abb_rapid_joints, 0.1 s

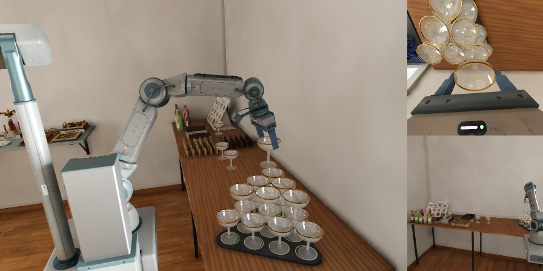R joints 62 28 -44 76 26 68 -23, 65 -601 363, 4 -29 -96, 99 12 1, 87. Torso joints 509. Base. Camera -855 -195 729, 94 -15 -31, -18 -98 -6
MoveAbsJ [62.2,28.1,-43.5,75.9,26.1,67.6,-23.1], vmax, fine, tool0;
g_MoveTo 87.4;
Set_torso [509.2];
Set_base [0.0,0.0,0.0];

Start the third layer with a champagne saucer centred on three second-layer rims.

MoveAbsJ [66.9,29.1,-46.2,74.1,28.4,69.7,-25.9], vmax, fine, tool0;
g_MoveTo 81.5;
Set_torso [510.1];
